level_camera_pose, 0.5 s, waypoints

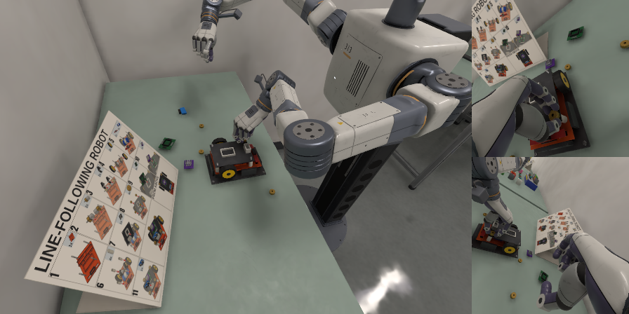R -84 401 838, -4 94 -34, -12 -34 -93, 27, tips 17 18 106, 16 76 107, 6 44 74, -10 40 66, -22 39 59. L 52 570 625, 0 100 0, 91 0 42, 12, tips 15 -31 124, 24 -57 125, 6 -59 125, -10 -41 64, -21 -40 57. Base. Camera 657, 3 73 68, 100 -4 0
R479600460496594466488466407027t500500500i500500500m500500500r500500500l500500500 L513643406500600500591500542012t500500500i500500500m500500500r500500500l500500500 B500500500

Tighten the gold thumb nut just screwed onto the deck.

Rl501500500 L513643406500600500598500481000t501490497i499506498m500506498r500500496l501499496
